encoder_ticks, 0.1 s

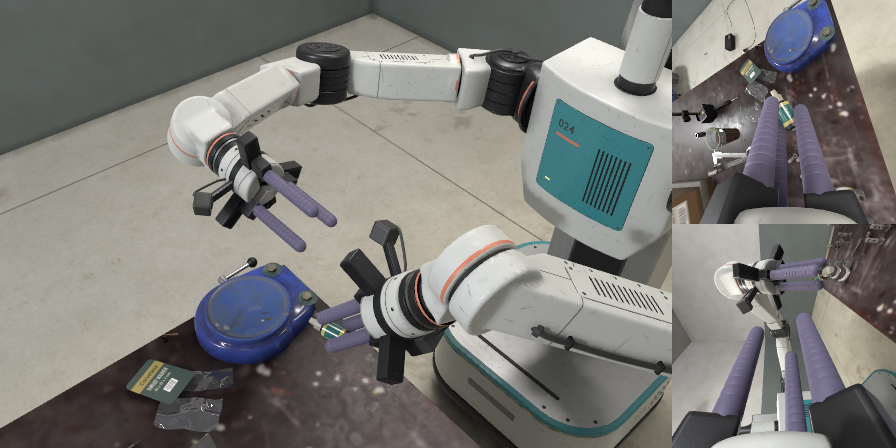R joints 96 41 100 69 144 81 125, 704 -66 241, -7 99 -10, 77 -1 -64, 46. L joints 101 29 106 66 84 93 -88, 758 44 178, 21 -63 -74, -95 6 -32, 23. Torso joints 394. Camera 1077 429 810, -47 -57 -68, -77 64 0
3142,2510,3186,2829,3684,2968,3470,46,3197,2379,3259,2796,3009,3103,1051,23,394

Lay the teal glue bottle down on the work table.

3152,2537,3185,2824,3679,3006,3460,50,3166,2382,3233,2836,2934,3000,1247,14,394
